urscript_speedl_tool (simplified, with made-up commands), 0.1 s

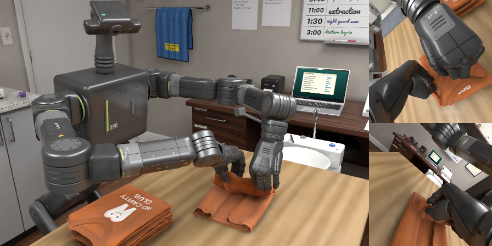R 115 476 864, 20 94 26, 48 -33 82, 2, tips 14 35 125, 22 53 126, 1 51 126, -13 49 122, -28 49 110. L 201 477 813, 12 94 31, 48 -33 82, 2, tips 15 -32 125, 21 -49 125, 3 -49 126, -12 -47 122, -28 -49 110. Base. Camera 543, -1 34 94, 100 2 0

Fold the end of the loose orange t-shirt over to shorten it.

right: speedl(in_tool([0.005, -0.033, 0.019, 0.00, 0.00, 0.00]), a=5)
right: rq_move(255)
right: set_thumb([0.000, 0.000, 0.000])
right: set_index([0.000, 0.000, 0.000])
right: set_middle([0.000, 0.000, 0.000])
right: set_ring([0.000, 0.000, 0.000])
right: set_little([0.000, 0.000, 0.000])
left: speedl(in_tool([-0.002, -0.034, 0.021, 0.04, -0.01, -0.01]), a=5)
left: rq_move(255)
left: set_thumb([0.000, 0.000, 0.000])
left: set_index([0.000, 0.000, 0.000])
left: set_middle([0.000, 0.000, 0.000])
left: set_ring([0.000, 0.000, 0.000])
left: set_little([0.000, 0.000, 0.000])
set_base([0.000, 0.000, 0.00])
